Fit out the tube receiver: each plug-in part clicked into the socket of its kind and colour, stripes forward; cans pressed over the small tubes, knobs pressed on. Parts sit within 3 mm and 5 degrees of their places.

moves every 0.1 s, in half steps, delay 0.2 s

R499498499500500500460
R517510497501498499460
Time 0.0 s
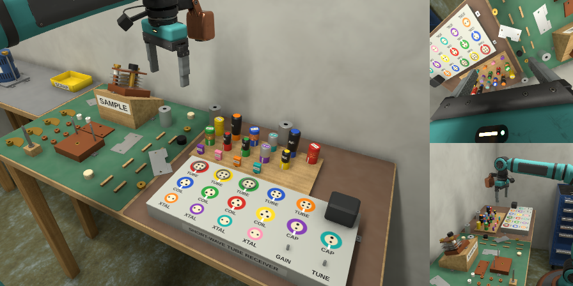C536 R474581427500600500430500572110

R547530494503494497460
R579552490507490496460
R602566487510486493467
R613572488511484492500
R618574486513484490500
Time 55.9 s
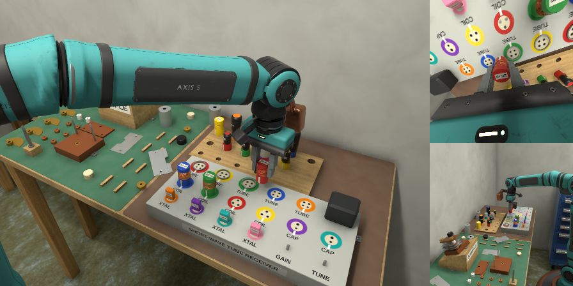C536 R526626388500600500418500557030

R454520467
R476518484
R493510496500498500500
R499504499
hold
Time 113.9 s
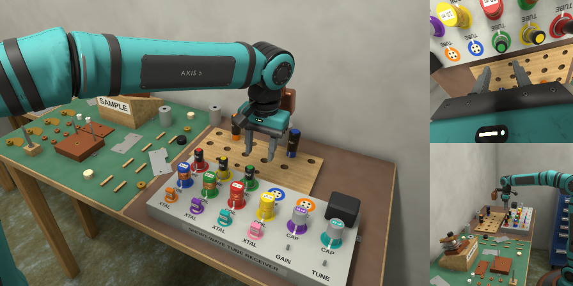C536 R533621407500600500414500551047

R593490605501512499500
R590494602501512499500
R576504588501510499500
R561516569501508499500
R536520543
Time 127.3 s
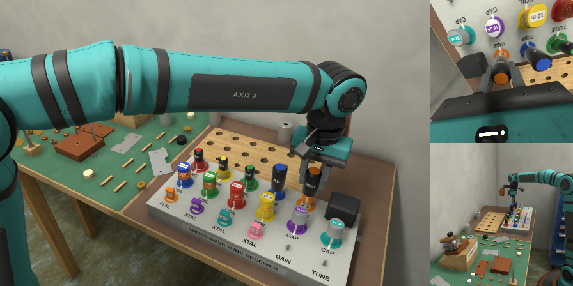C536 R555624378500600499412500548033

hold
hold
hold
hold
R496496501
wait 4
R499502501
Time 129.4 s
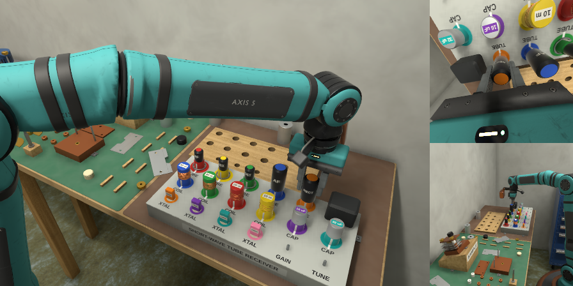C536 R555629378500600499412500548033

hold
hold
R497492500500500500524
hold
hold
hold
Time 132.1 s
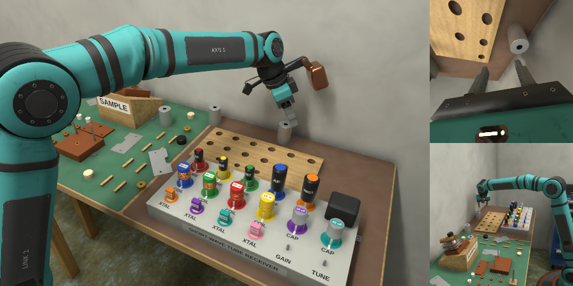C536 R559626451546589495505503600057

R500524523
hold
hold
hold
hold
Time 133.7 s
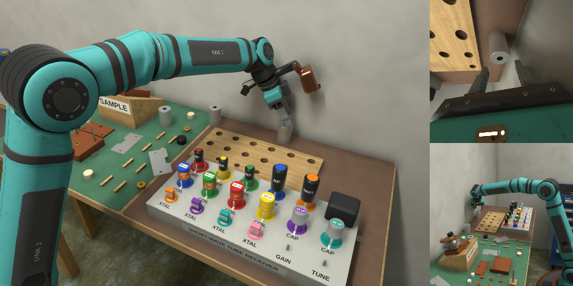C536 R559631458550586492515500599057

R501562499
R499540499
R499518499
hold
R499500499
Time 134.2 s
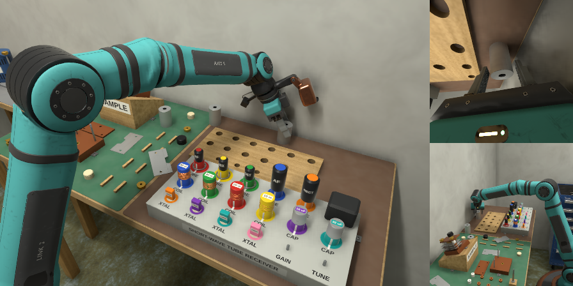C536 R560642458550586492515500599057

hold
hold
R499498499500500500460
R499498499500500500460
R499498499500500500460
R499496499500500500490
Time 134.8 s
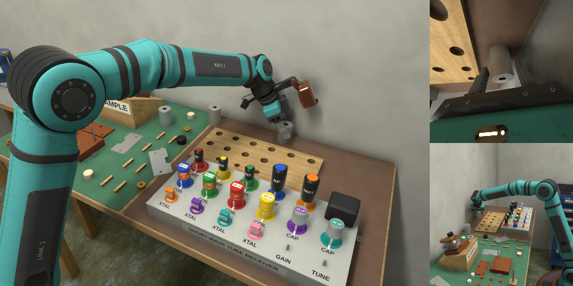C536 R560643458550586492515500599042

R499496499500500500490
R499496499500500500490
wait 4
R489476480
R478456460
R462438431
R451436412
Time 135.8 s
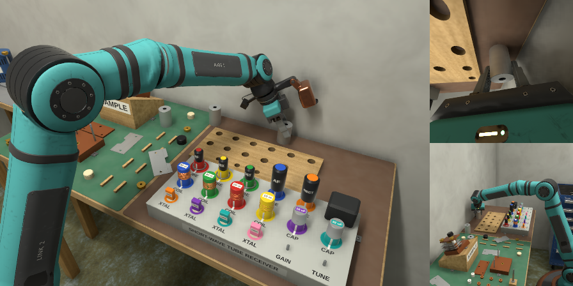C536 R558640455550586492515500599042

R444442399
R441444393
R440446392
R440446392
R440446392
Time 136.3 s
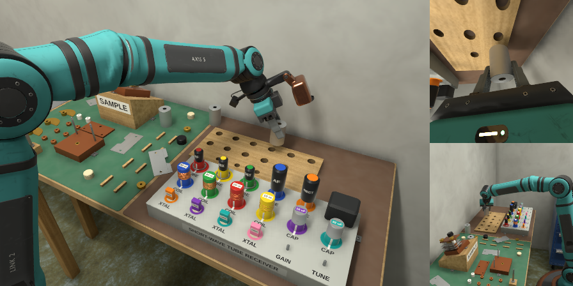C536 R548629436550586493515500599042

R440446392
R438446390
R438448390
R438450390
R441456393
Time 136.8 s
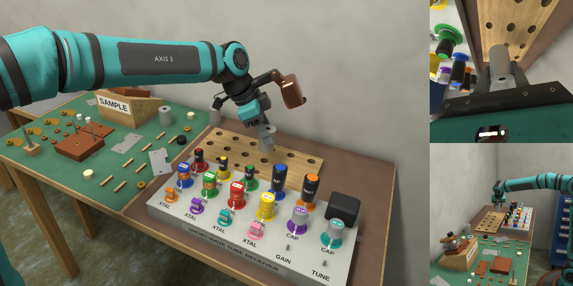C536 R535618414550586493515500599042

R446470407
R457488424
R474502453
R486510477
R494508491
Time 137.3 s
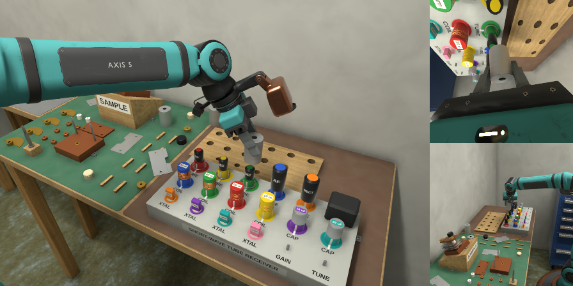C536 R525613396550586492515500599042

R497504497
hold
hold
R497522500497500500500
R499548501494500503500
R500570506489500503500
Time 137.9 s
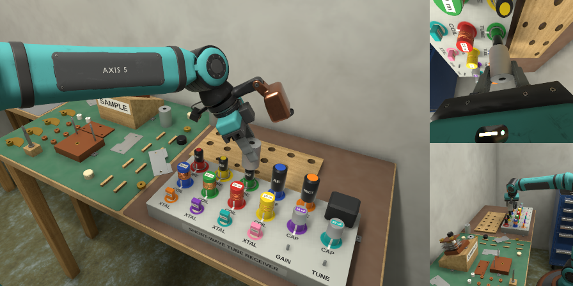C536 R525615395550586492515500599042

R500574508486500503500
R498562507487500501500
R497544503
R497524494
R497512491
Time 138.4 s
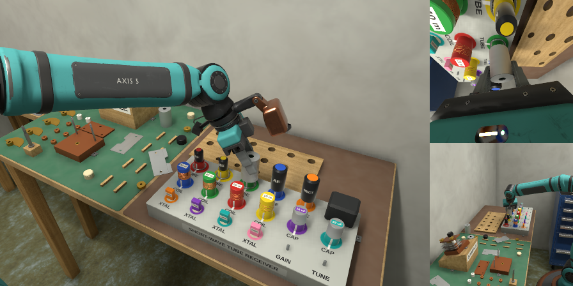C536 R525628396548586485515508599042

R497506491503500500500
R497506494506500500500
R497510494510500499500
R497512494513500499500
R499518496513500499500
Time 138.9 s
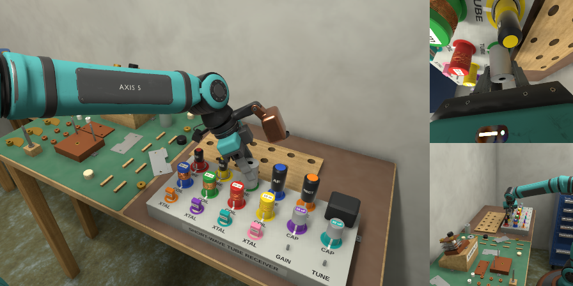C536 R525631395549586487515506599042

R497524497
R499526499
R499522499
R499510499
R499496499
R499494499
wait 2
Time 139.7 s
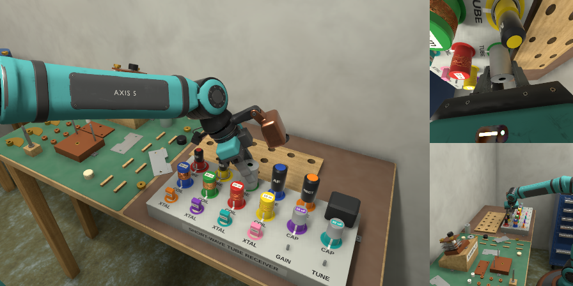C536 R525631395550586492515500599042

hold
R499494499501500501515
hold
hold
hold
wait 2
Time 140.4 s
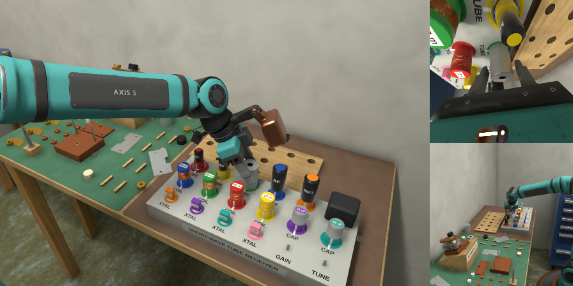C536 R525631395549587493515500599057

R499462499
R497426503
R490400521501504507500
R484404546504510513500
R475436583507512518500
R470470613507514521500
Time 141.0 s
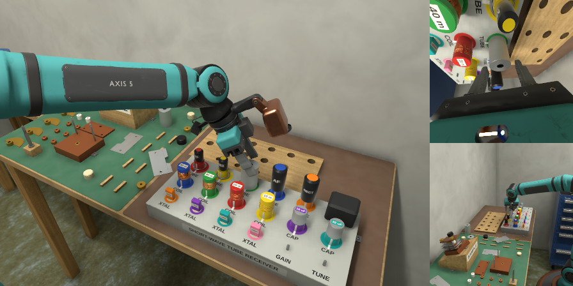C536 R524620397548588493516500599057

R464498630507514521500
R461514638507514521500
R461520638508514520500
R460522639508514520500
R461522638508514520500
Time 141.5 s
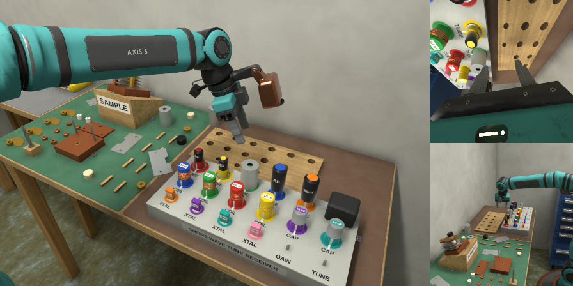C536 R518616420534594492526498596057

R461522638507514521500
R461522638507514521500
R462522639508514523500
R462522639510514521500
R462522639510512521500
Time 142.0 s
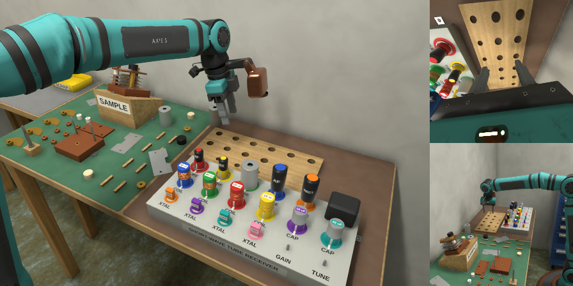C536 R511620449520598494536498593057

R461524638508512520500
R462528634508512520500
R468534614507512518500
R477538589505510514500
R486532552
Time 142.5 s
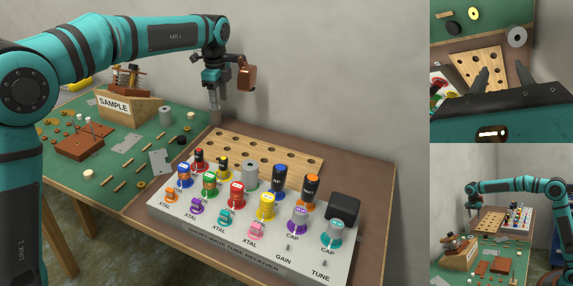C536 R502627480504600498546500589057

R493524524
R497512506
hold
hold
hold
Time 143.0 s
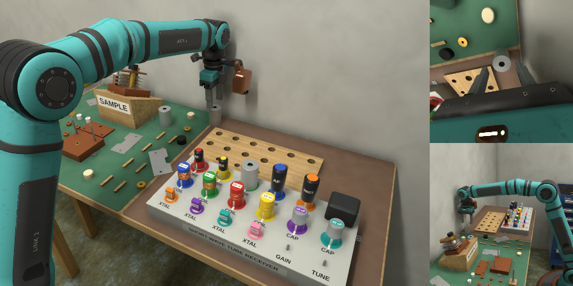C536 R500632487500600499548500588057

hold
R500524497
R503550497
R503568497
R500564497
R500540497
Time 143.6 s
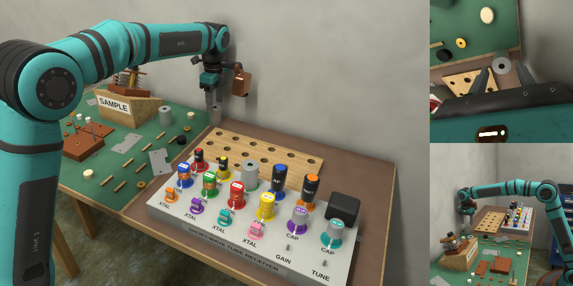C536 R501637487500600500548500588057

hold
R500504497
hold
hold
hold
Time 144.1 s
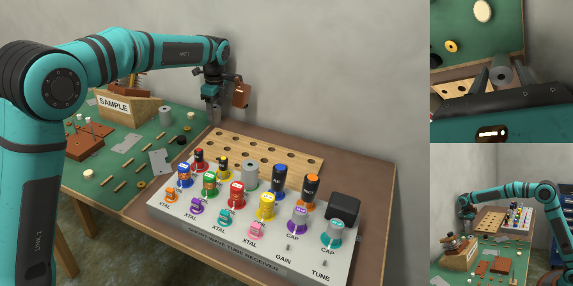C536 R501644487500600500548500588057

R499496499501500501460
R499496499501500501460
R500496497500500500460
R500498497500500500490
R500498497500500500490
R499498499500500500490
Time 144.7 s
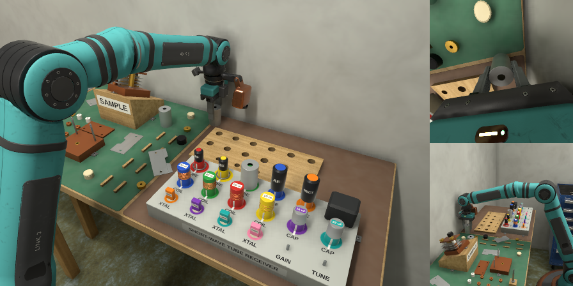C536 R501644487500600500548500588042

hold
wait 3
R500462494
R499428487
R495404455
R489408419
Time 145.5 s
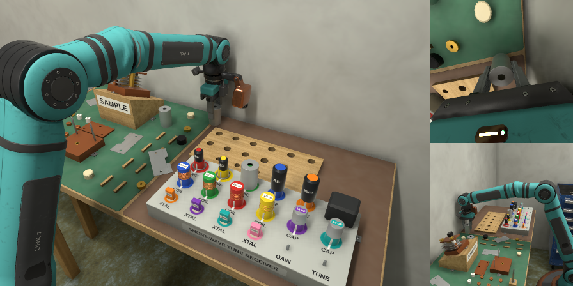C536 R501640486500600500548500588042

R485424387
R481440371
R480450364
R480458361
R480460361
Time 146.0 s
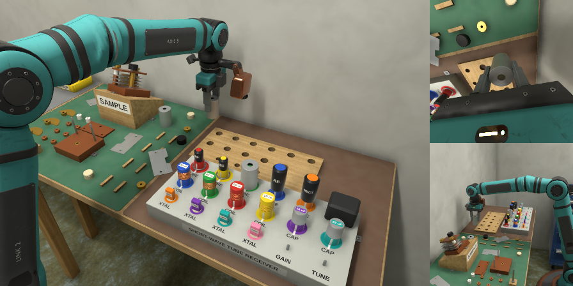C536 R498625466500600500548500588042

R481460360
R480460361
R480460361
R478462360
R478466362
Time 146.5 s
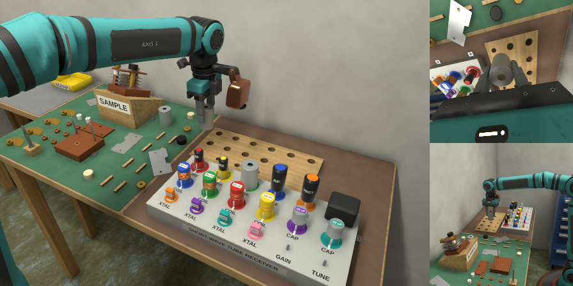C536 R494617437500600500548500588042

R482482378
R485496404499500499500
R491510439
R495514469
hold
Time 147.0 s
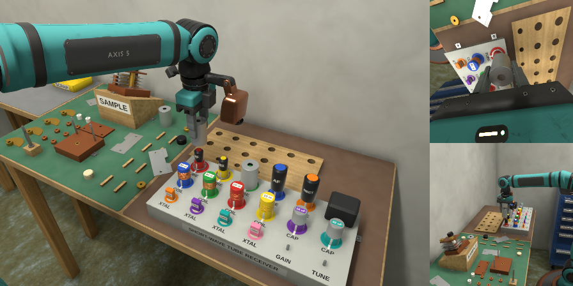C536 R490614414500600500548500588042

hold
hold
hold
R500524500499500501500
R501548501496500504500
R501570504491500508500
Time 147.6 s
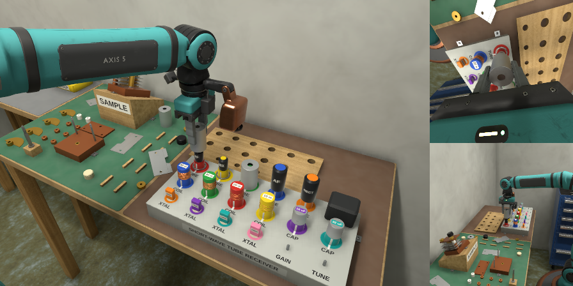C536 R490616413500600500548500588042

R503572506487500510500
R501560504
R500544503
R496522496
R496510493
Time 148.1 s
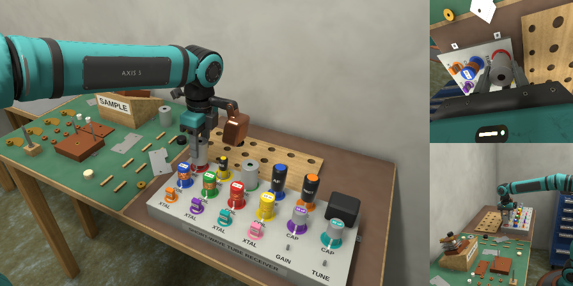C536 R491630414495600493548508588042

R497506491
R497508494503500497500
R497510494509500494500
R497512494511500492500
R499520496511500495500
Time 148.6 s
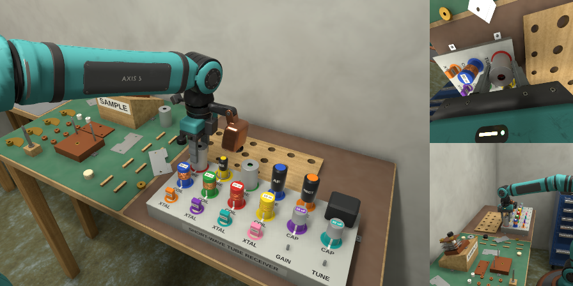C536 R490632413497600495548506588042

R497528497
R499530499
R499526499500500500500
R499512499
R500498497
R500494497
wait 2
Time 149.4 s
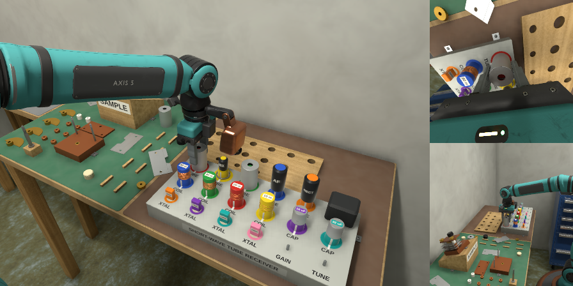C536 R490632413500600500548500588042

hold
R500494497500500500515
hold
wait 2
R497498500
hold
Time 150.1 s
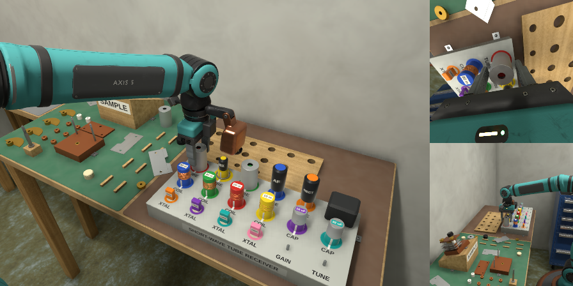C536 R490632413500600500548500588057

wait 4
R499460499
R497426503500498500500
R488410522500486500500
R477424548500470500500
R461456580500450500500
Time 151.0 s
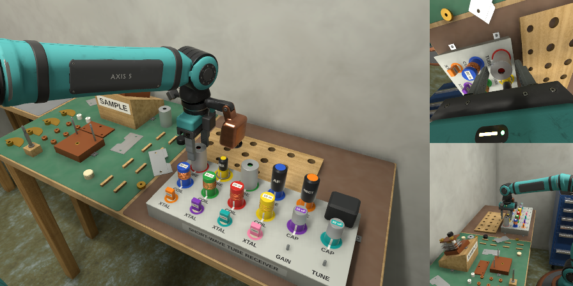C536 R490623414500600500546500589057

R450484601500436500500
R444504615500428500500
R441512621501424501500
R441516621503424500500
R440516622503422500500
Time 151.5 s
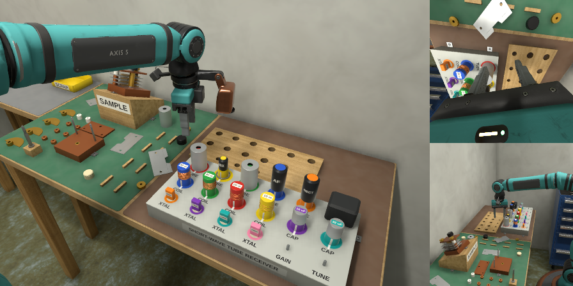C536 R481619434500600499505501600057

R441516621503422500500
R440516622500422500500
R441518621500424500500
R441518621501424501500
R441520621501422501500
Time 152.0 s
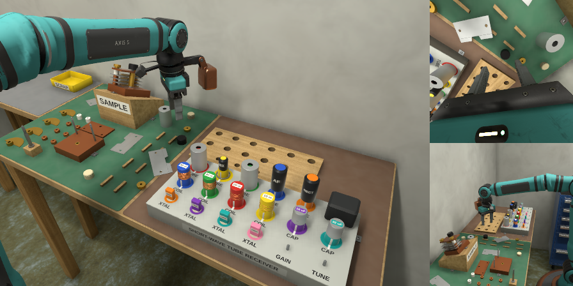C536 R469623459500600499452501588057

R443522616501424501500
R450530601501434501500
R461536580501448501500
R477532548503468500500
R488526522
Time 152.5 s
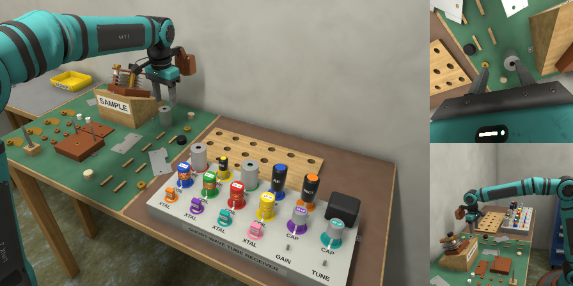C536 R458628481500600499416500554057

hold
hold
hold
hold
hold
